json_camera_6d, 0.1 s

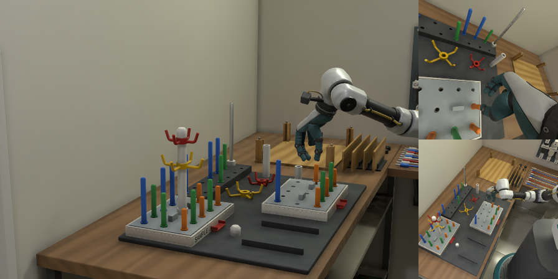R 288 47 1735, 10 99 8, -58 -1 82, 26, tips 15 27 124, 24 68 125, 7 67 125, -10 40 66, -21 39 59. Base. Camera 541, 0 -98 -22
{"arm": {"position": [0.288, 0.047, 1.735], "rotation": [-0.811, 0.129, -0.571, -0.577, -0.009, 0.817], "gripper": 0.026, "thumb": [0.015, 0.027, 0.124], "index": [0.024, 0.068, 0.125], "middle": [0.007, 0.067, 0.125], "ring": [-0.010, 0.040, 0.066], "little": [-0.021, 0.039, 0.059]}, "base": [0.000, 0.000, 0.000]}

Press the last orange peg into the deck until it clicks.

{"arm": {"position": [0.287, 0.047, 1.735], "rotation": [-0.811, 0.128, -0.571, -0.577, -0.010, 0.817], "gripper": 0.026, "thumb": [0.015, 0.027, 0.124], "index": [0.024, 0.068, 0.125], "middle": [0.007, 0.067, 0.125], "ring": [-0.010, 0.040, 0.065], "little": [-0.021, 0.039, 0.059]}, "base": [0.000, 0.000, 0.000]}
